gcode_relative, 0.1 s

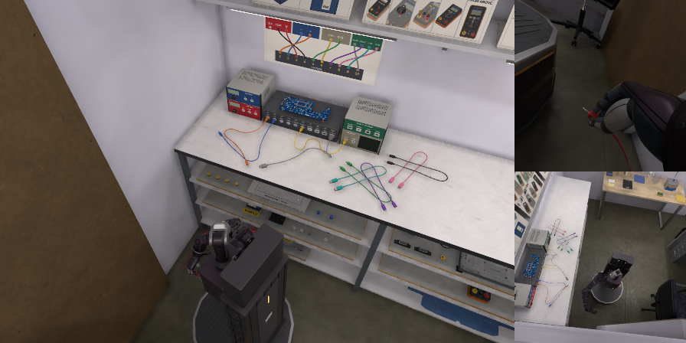R 387 -60 209, -27 12 -95, 21 98 7, 7, tips 14 28 105, 18 48 106, 3 47 106, -10 41 103, -23 42 92. Base. Camera -470 409 2125, 41 -51 -76, -80 -60 -3

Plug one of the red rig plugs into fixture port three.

G91 G1 X0.5 Y-0.5 Z9.7 A0.0 B0.0 C0.0 S0.0
